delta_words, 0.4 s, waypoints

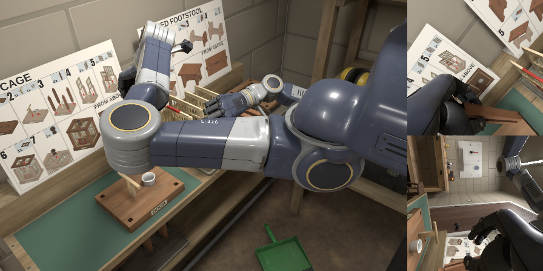R -33 549 762, -89 45 0, -24 -48 -85, 26, tips 15 27 124, 24 67 126, 6 67 125, -10 40 66, -22 39 60. L -198 471 781, -11 99 -8, 61 0 -79, 16, tips 15 -31 124, 21 -62 126, 4 -62 126, -13 -56 122, -28 -58 109. Base. Camera 751, -3 61 79, 100 5 0

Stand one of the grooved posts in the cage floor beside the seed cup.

R left 29 down 7 away 5 tipaway 5 cw 9 tipright 4 close 1t500500501i500500500m500500500r500500500l500500500 L left 26 down 62 away 11 tipnear 4 ccw 8 tipleft 6 close 15t502479493i499514495m500507498r500499500l500499500 B500500500
